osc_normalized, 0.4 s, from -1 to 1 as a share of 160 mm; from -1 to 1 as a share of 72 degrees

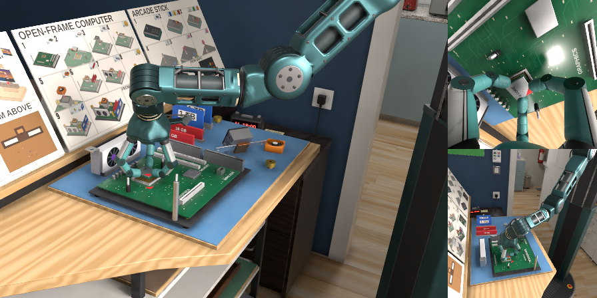R 561 -35 45, 2 -1 -100, 0 100 -1, 33, tips 0 -30 136, 18 10 135, -21 12 136. Base. Camera 478 946 563, -8 -91 -41, -100 5 7

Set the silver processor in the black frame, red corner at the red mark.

[0.002, 0.003, -0.021, 0.006, 0.003, -0.014, 0.75, 0.000, 0.000, 0.000, 0.000, 0.000, 0.000, 0.000, 0.000, 0.000, 0.000, 0.000, 0.000]
